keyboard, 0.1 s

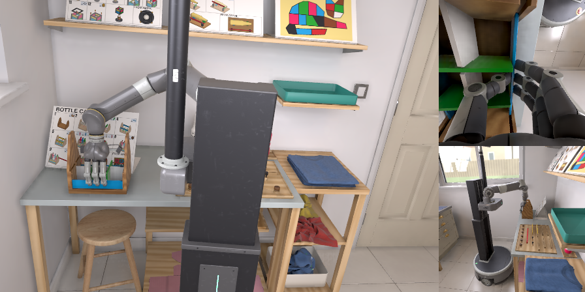R -456 752 1333, 2 99 -11, 12 -11 -99, 0, tips 0 -12 175, 30 11 178, 0 11 178, -30 11 177. Base. Camera 814, 3 38 92, 100 -9 0

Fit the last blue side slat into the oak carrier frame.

> z2 thumb 0 -1 0 index 0 1 0 middle 0 1 0 ring 0 1 0
